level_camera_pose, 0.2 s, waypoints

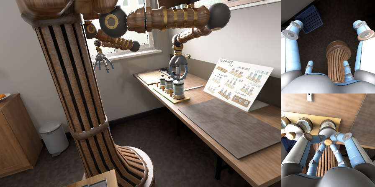R 255 385 1132, 0 100 0, -30 0 -95, 29, tips 0 -24 179, 25 0 179, 0 25 179, -25 0 179. L -445 361 1602, 0 100 0, 81 0 59, 195, tips 0 110 179, 110 0 179, 0 -110 179, -110 0 179. Base. Camera 570, -5 39 92, 99 12 0
R564596533500600500470500405029t500500500i500500500m500500500r500500500 L389590650500600500581500559195t500500500i500500500m500500500r500500500 B500500500

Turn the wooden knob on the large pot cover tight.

R564597533500600500481500402005t500525486i466500478m501464479r535500478 L389590650500600500582500558195
